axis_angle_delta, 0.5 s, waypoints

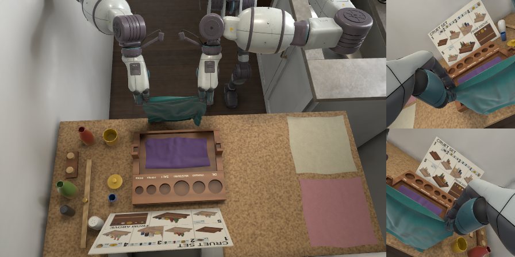R 662 -433 244, 10 2 -99, 99 4 10, 0, tips 21 48 154, 30 62 154, 6 62 155. L 652 -216 240, 10 0 -100, -99 -2 -10, 0, tips 22 -51 152, 30 -68 155, 6 -69 153. Base. Camera 1214 -303 1214, -40 4 -91, 3 100 3

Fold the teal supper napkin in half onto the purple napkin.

right position: 5.7 0.3 -0.9; thumb: 0.2 1.7 -0.6; index: -0.1 -0.8 -0.3; middle: 0.0 -0.5 -0.2
left position: 5.6 0.3 -1.1; gripper: 0.0; thumb: 0.0 -1.1 -0.4; index: 0.0 0.9 -0.3; middle: 0.0 0.0 0.0
base: 0.0 0.0 0.0
